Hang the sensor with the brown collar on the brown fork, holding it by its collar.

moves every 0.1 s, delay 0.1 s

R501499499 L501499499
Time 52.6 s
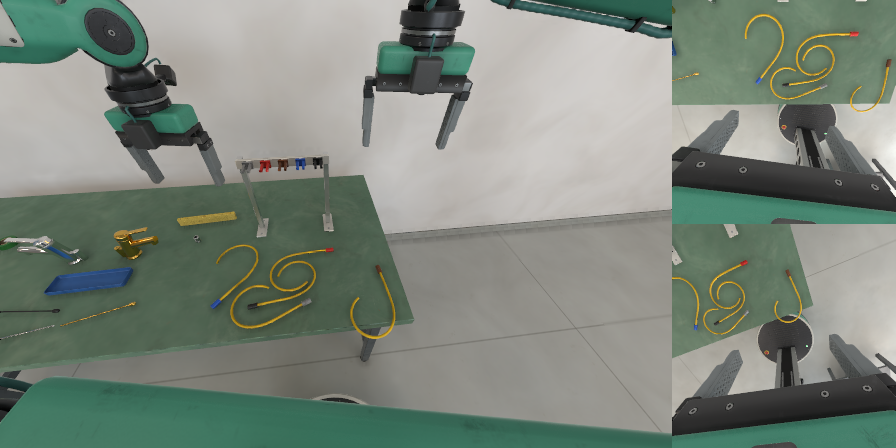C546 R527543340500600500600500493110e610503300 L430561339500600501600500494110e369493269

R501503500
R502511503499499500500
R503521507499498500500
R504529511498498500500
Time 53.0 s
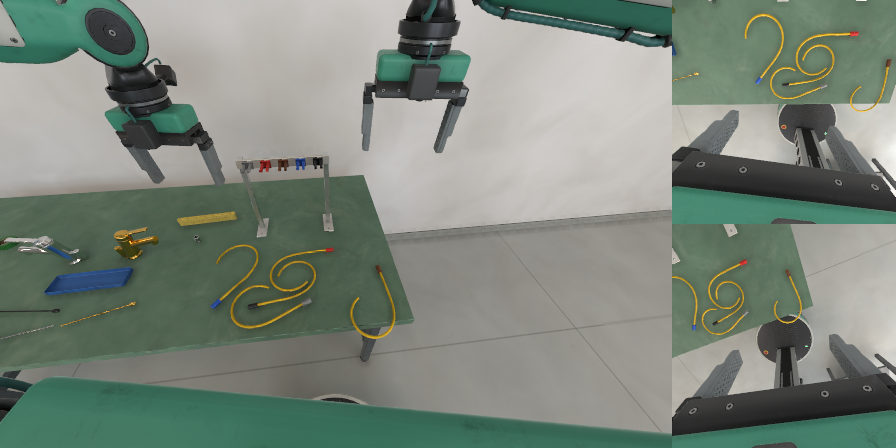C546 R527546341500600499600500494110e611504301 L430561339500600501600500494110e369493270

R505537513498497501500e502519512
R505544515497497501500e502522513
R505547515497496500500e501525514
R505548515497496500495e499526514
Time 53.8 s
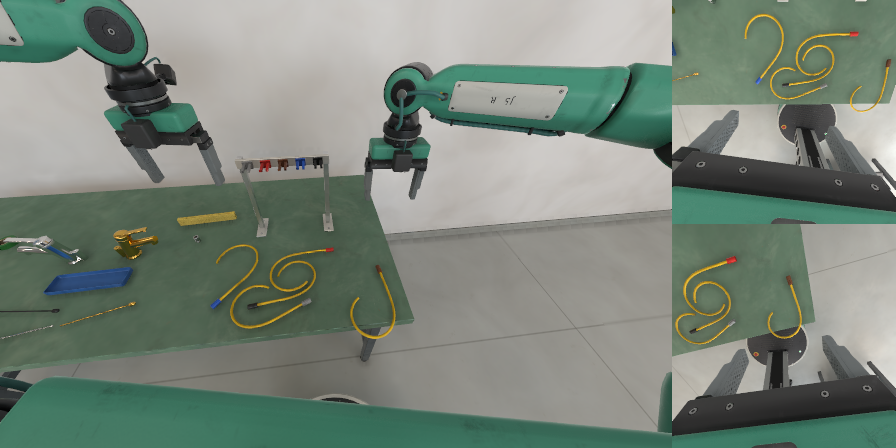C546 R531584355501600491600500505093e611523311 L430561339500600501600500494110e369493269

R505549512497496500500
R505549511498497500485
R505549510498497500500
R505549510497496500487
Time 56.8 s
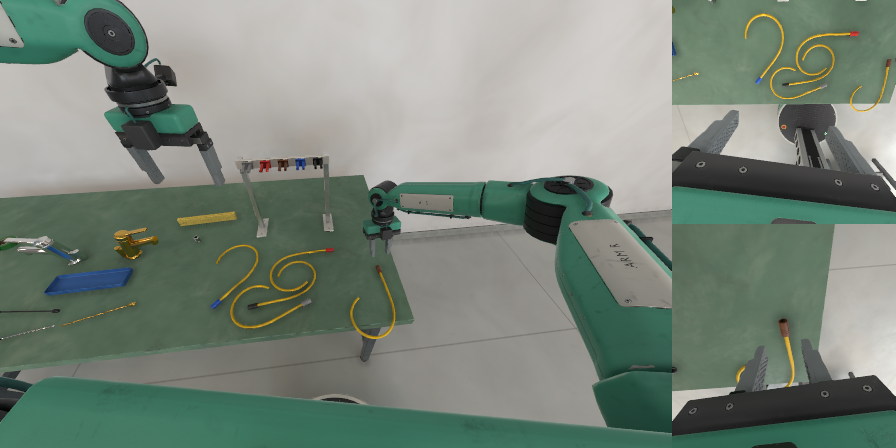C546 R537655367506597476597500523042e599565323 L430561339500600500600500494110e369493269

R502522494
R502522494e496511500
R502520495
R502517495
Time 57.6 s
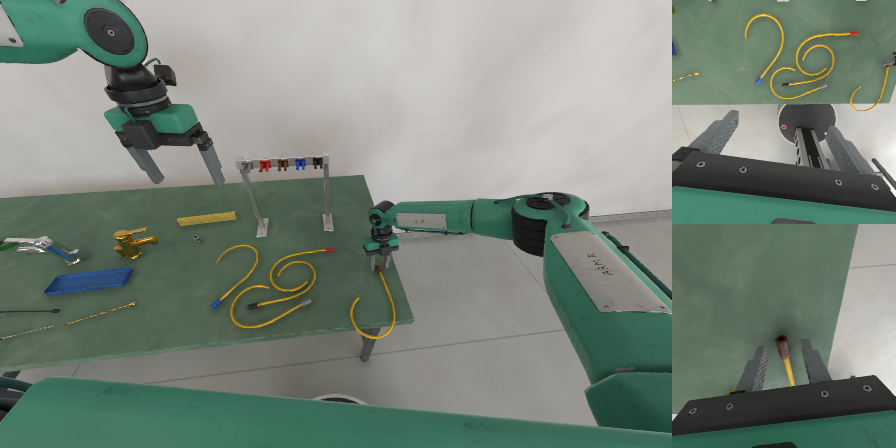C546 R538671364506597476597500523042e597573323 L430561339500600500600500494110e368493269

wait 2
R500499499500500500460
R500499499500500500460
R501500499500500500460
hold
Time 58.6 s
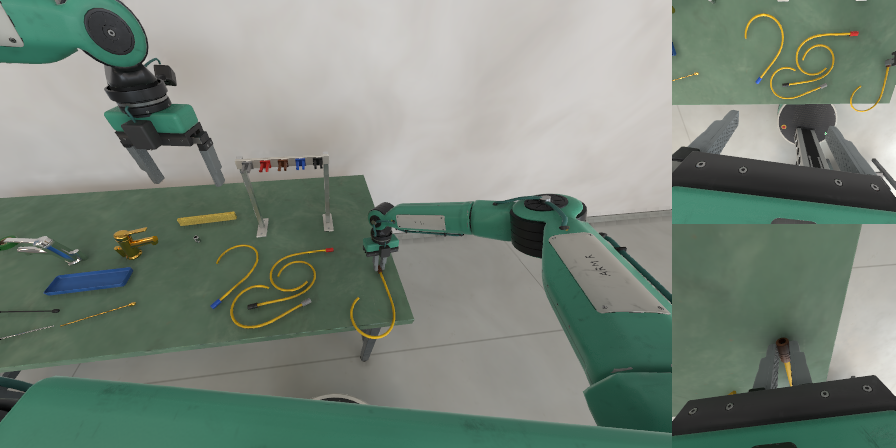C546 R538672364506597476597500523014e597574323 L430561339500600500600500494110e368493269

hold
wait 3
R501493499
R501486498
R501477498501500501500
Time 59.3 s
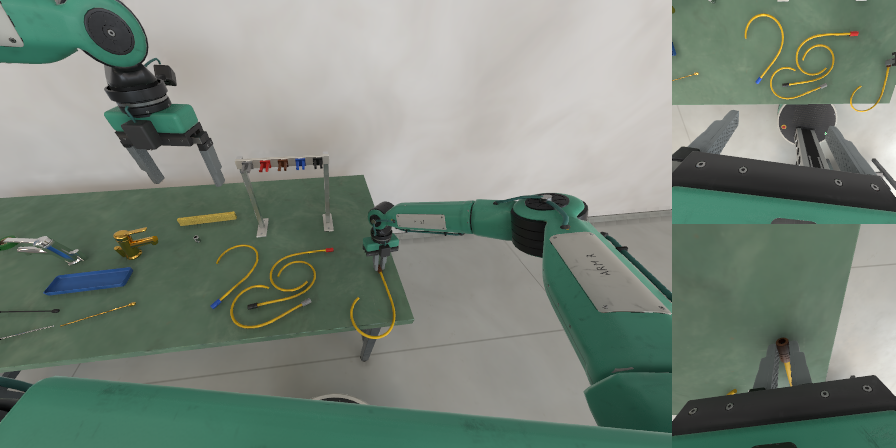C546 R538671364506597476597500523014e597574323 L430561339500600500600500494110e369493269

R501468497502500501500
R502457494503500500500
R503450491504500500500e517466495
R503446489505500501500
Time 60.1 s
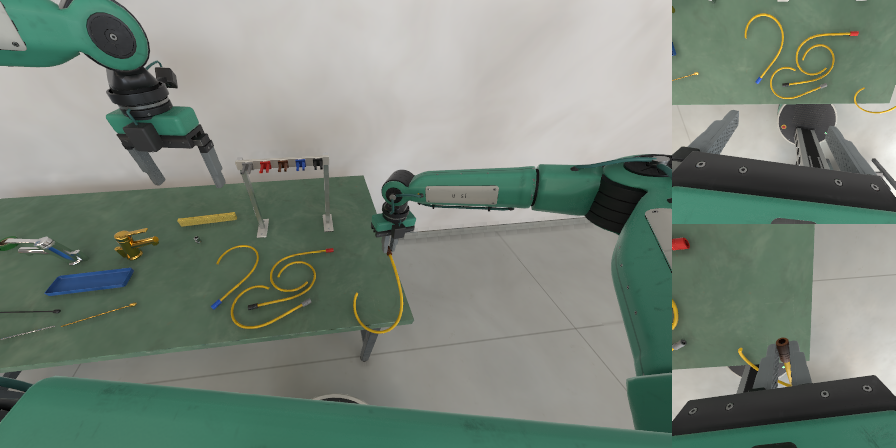C546 R540634357503600491597500523014e613551317 L430562339500600500600500494110e368493269

R505449479511500503500e524471478
R505451477512500503500e525473475
R505452477514500503500e523475474
R502454479515500503500e521478475
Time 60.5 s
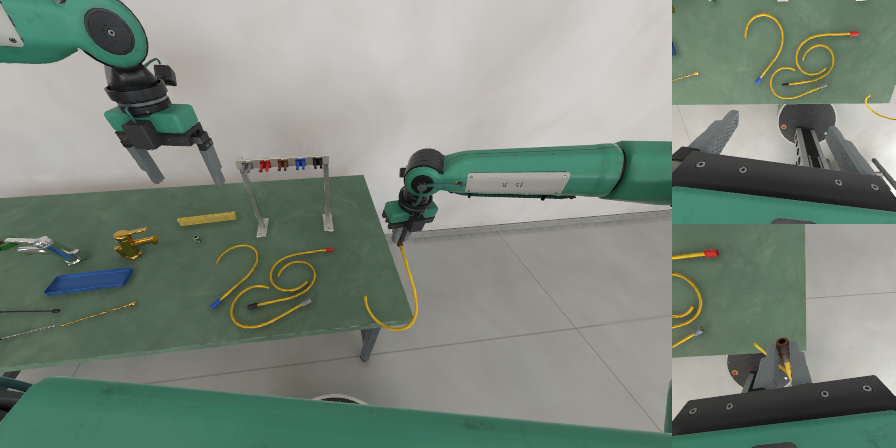C546 R542612348498600509597500523014e625537307 L430561339500600500600500494110e368493269

R497457482517501504500e516481478
R490464488517501504500
R483470495518501504500
R477476502518501504500
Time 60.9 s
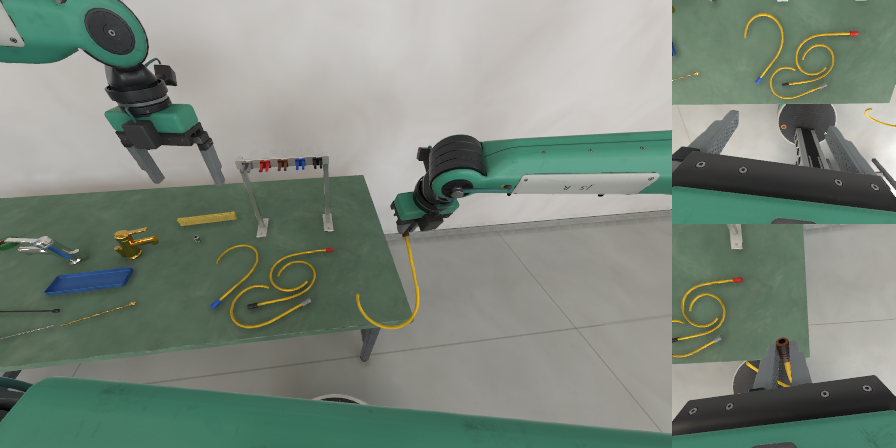C546 R539595342492594534598500522014e632529298 L430561339500600501600500494110e368493270

R473480508518501504500
R468484514518501503500
R463488518519501503500
R458492523518501504500e462498529
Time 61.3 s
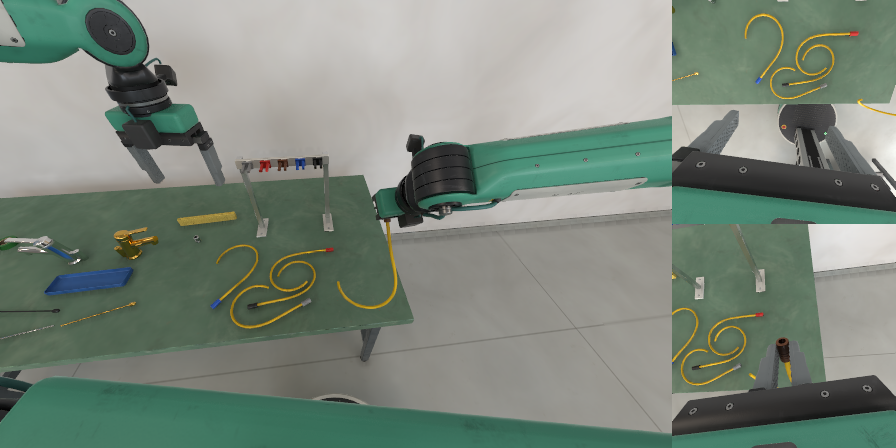C546 R527587347489581558598499520014e625525302 L430561339500600500600500494110e368493270

R455495527518501504500
R454497529516501503500
R454499530515502503500
R454499530514502503500
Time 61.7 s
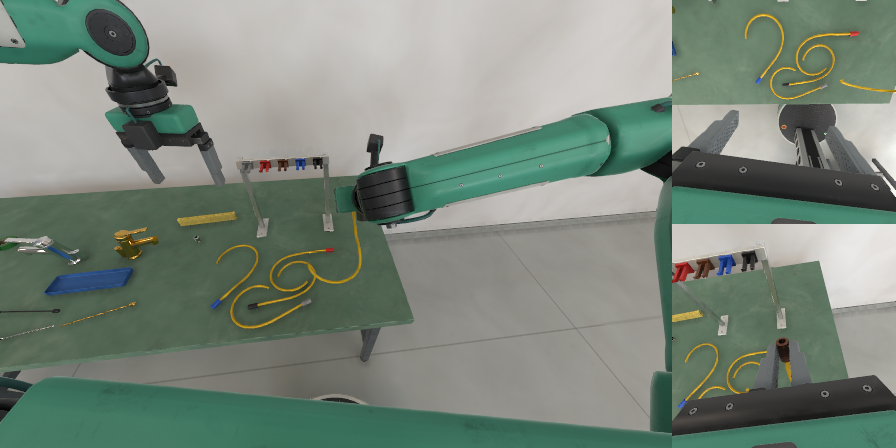C546 R507585358486563576598500518014e607525315 L430561339500600500600500494110e369493270

R454499529513501502500
R454498529513501502500
R455499529513502502500
R455499529513502502500
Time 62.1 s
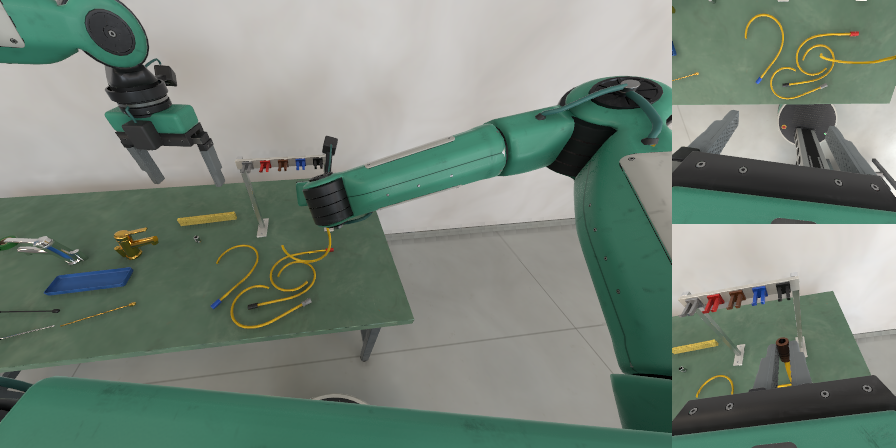C546 R486585371486547587599500515014e585530324 L430561339500600500600500494110e369493269

R456499528512501502500
R462499525511501501500
R468499521509501501500
R476499516507501501500
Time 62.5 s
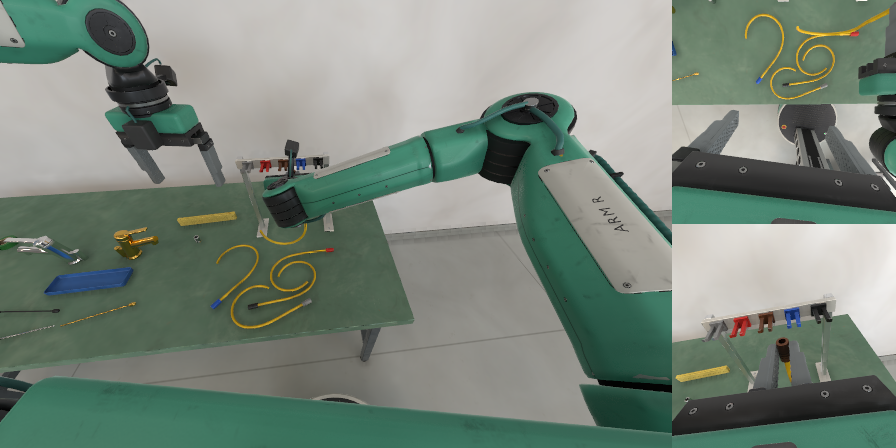C546 R468585383487531594599500513014e565535328 L430561339500600500600500494110e369493269

R484499511505501500500
R491499507504501500500
R495499504
hold
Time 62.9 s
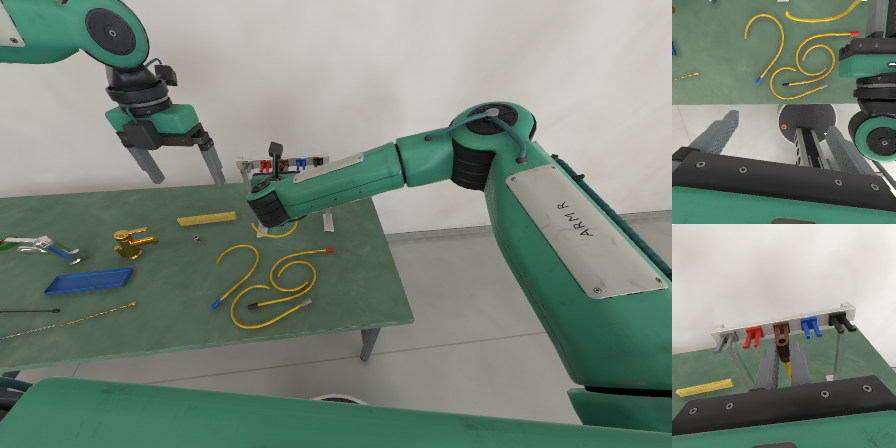C546 R461585387489524596599500512014e555538328 L430561339500600500600500494110e369493269

hold
hold
hold
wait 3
R500500505
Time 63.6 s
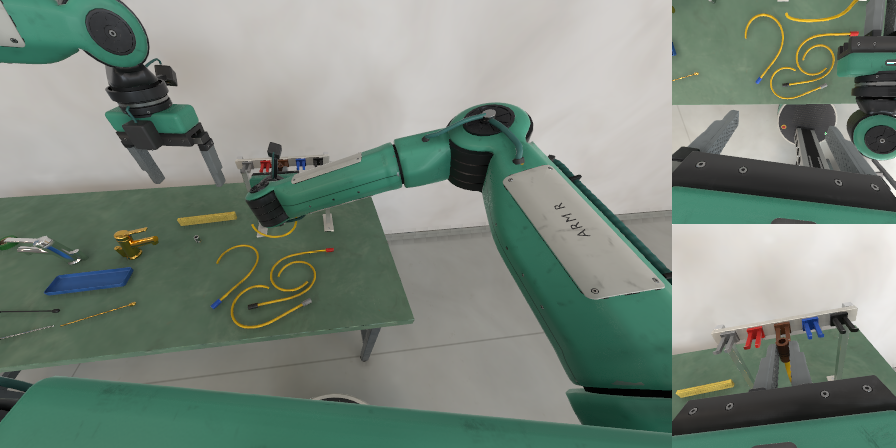C546 R461585388489525596599500512014e554539328 L430561339500600500600500494110e369493269

R498501511
R497502517
R497502519
R497501518501499501500
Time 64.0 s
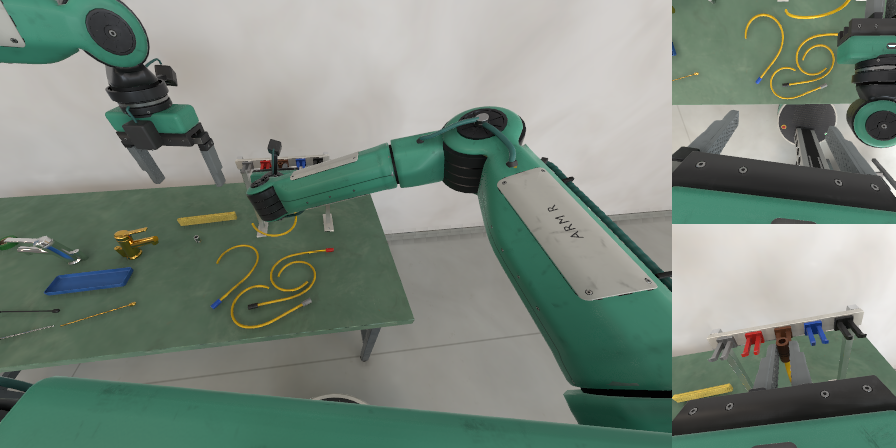C546 R459586394489525596599499512014e553540328 L430561339500600500600500494110e369493269

R499499515
R500498513
R500498512
R500499511
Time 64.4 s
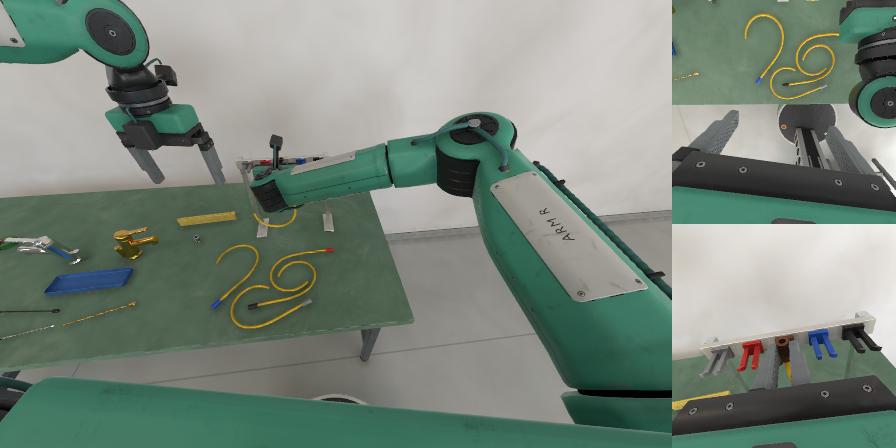C546 R458586401488524596599500512014e551542328 L430561339500600500600500494110e369493269

R500499511
R500500510
R501501509
R501502506
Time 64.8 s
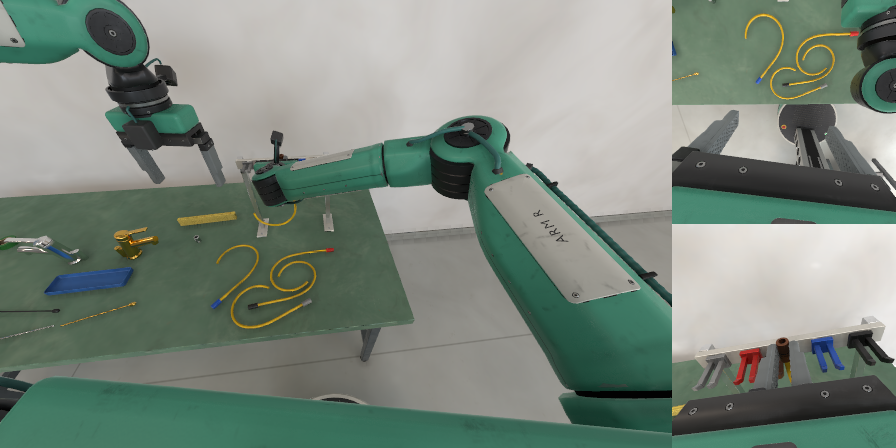C546 R458587406488524596599500512014e550543328 L430561339500600500600500494110e369493269

R501503503
R501504501
R502503499
R502501499
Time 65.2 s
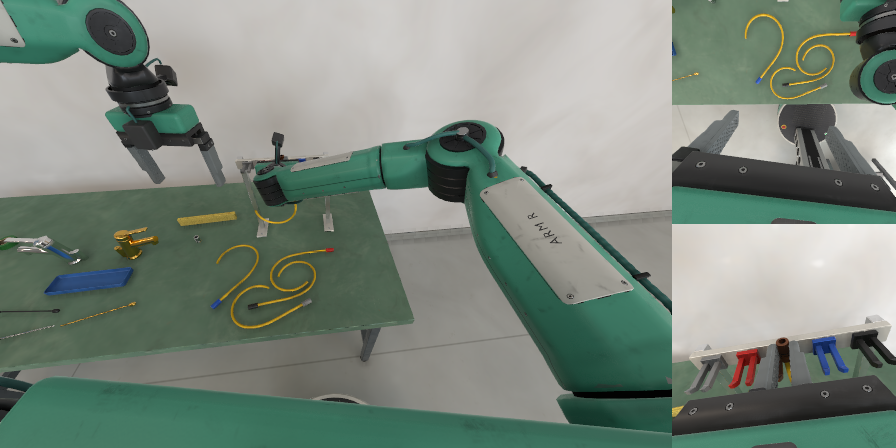C546 R457588408488524596599500512014e549545328 L430561339500600500600500494110e369493269

hold
hold
hold
hold
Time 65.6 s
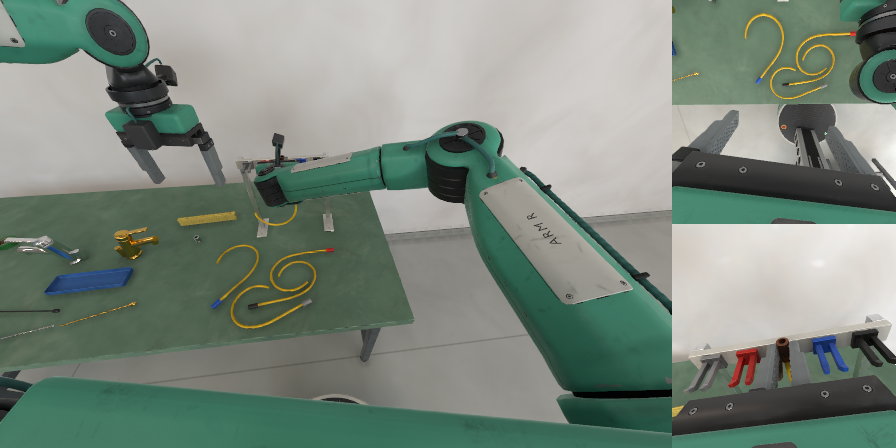C546 R457589408488524596599500513014e549545329 L430561339500600501600500494110e369493269

hold
hold
R502499499499501500524
hold
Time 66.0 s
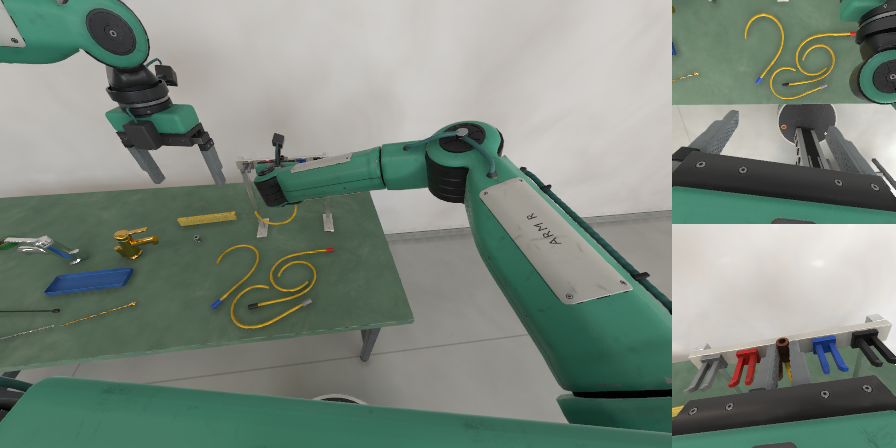C546 R457589408488524596599500513014e549545329 L430561339500600500600500494110e369493270

R501499499500500500500
hold
hold
R501496495
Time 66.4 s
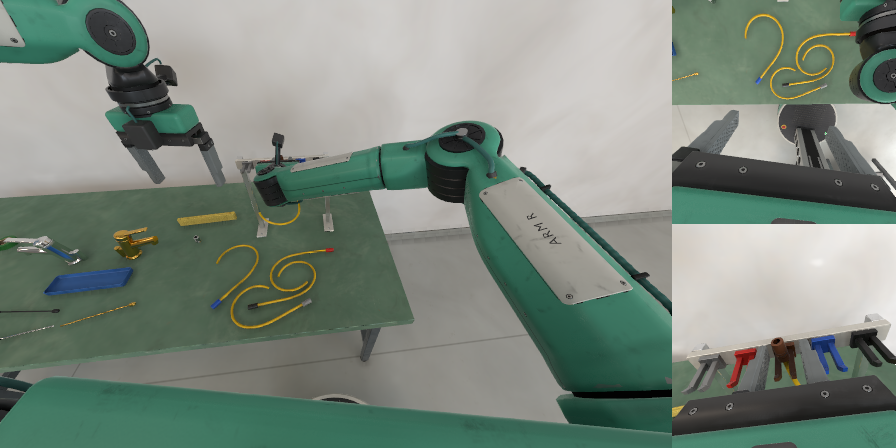C546 R457589408488524596599500512038e549545328 L430561339500600500600500494110e369493269

R502494490
R503490482
R504486475500500500533
R505481468
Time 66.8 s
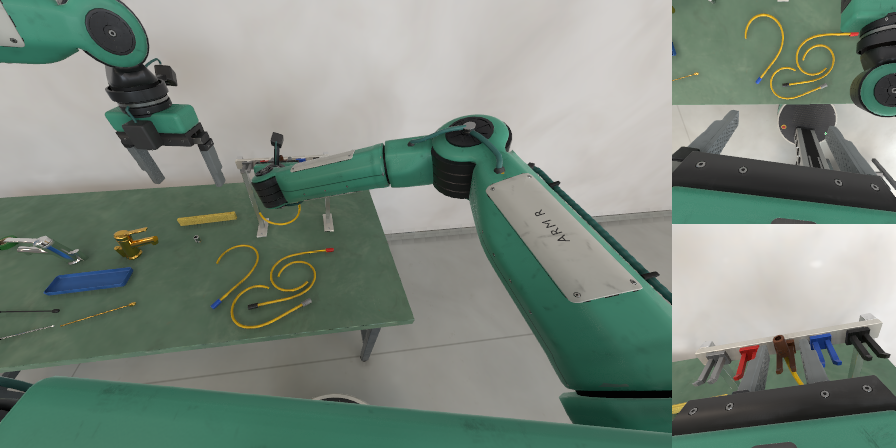C546 R458586402488524596599500512038e550543328 L430561339500600500600500494110e369493269

R505478464500500500540
R505480465500500500540
R504483470500500500532
R504488479
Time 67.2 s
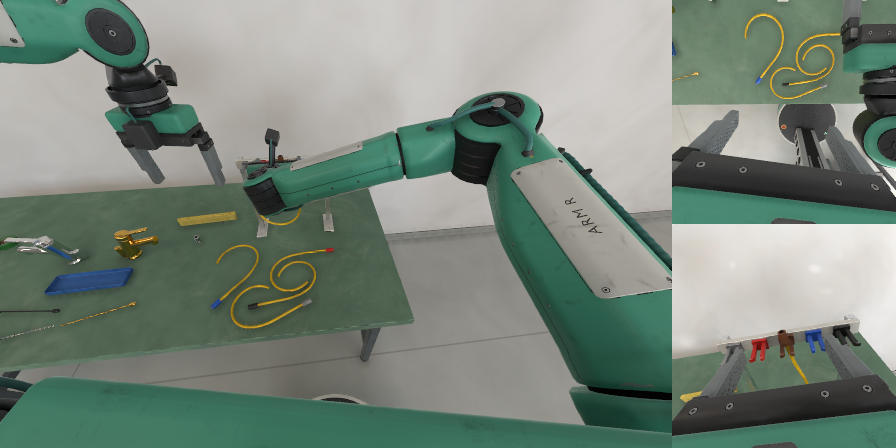C546 R460578388488524596599500513108e554535328 L430561339500600500600500494110e369493269

R503492487
R502495493
hold
hold
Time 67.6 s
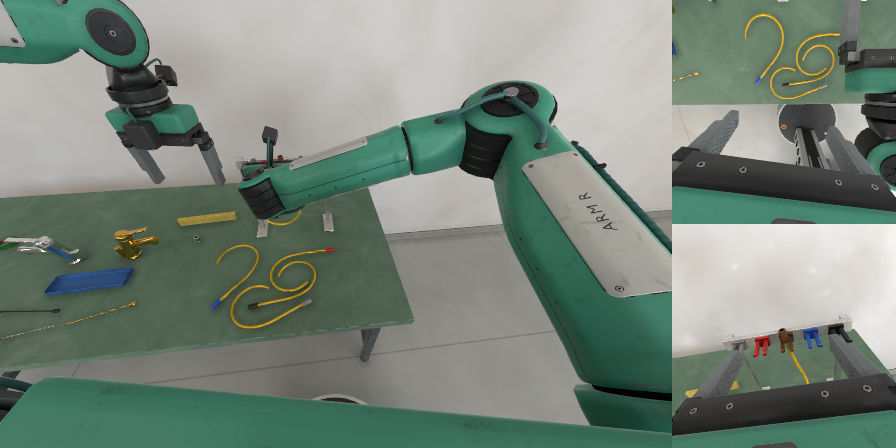C546 R461575384488524596599500512110e556532327 L430561339500600500600500494110e369493269

hold
hold
hold
R500499498
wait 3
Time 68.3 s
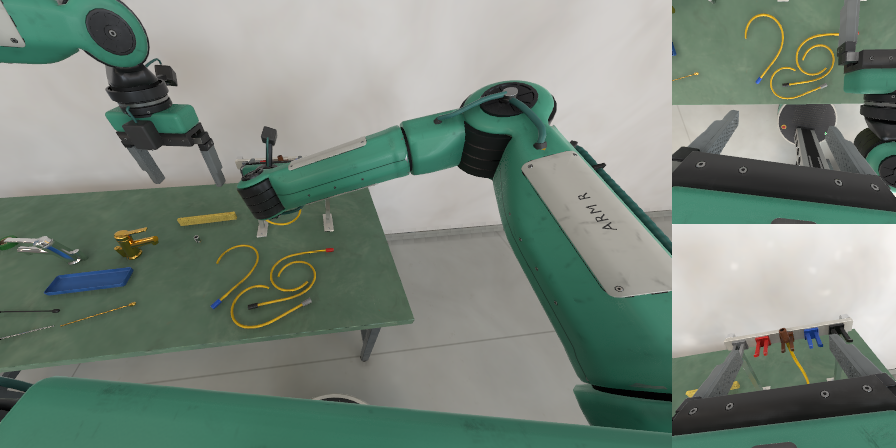C546 R460575384488524596599500512110e555532327 L430561339500600500600500494110e369493269

hold
hold
hold
hold
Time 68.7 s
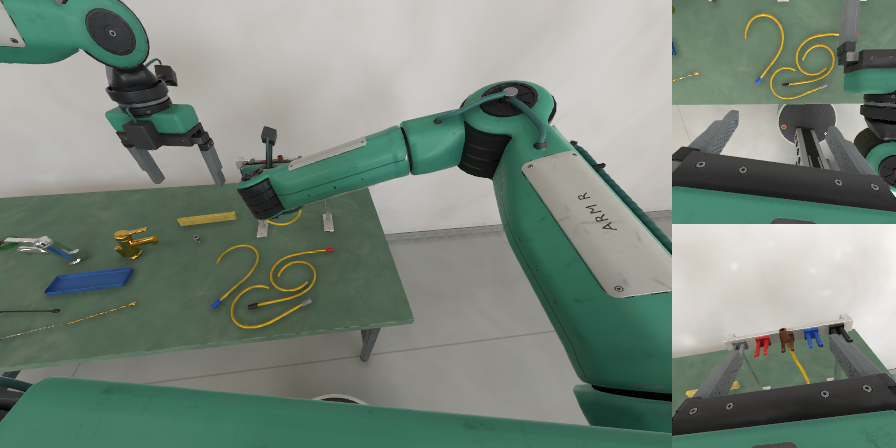C546 R460575384488524596599500512110e555532327 L430561339500600500600500494110e369493269

hold
hold
hold
hold
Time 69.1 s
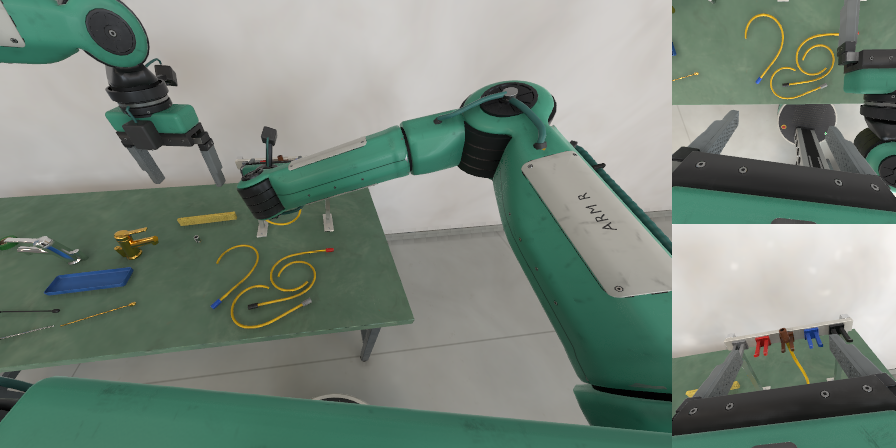C546 R460575384488524596599500512110e555532327 L430561339500600500600500494110e369493269

done
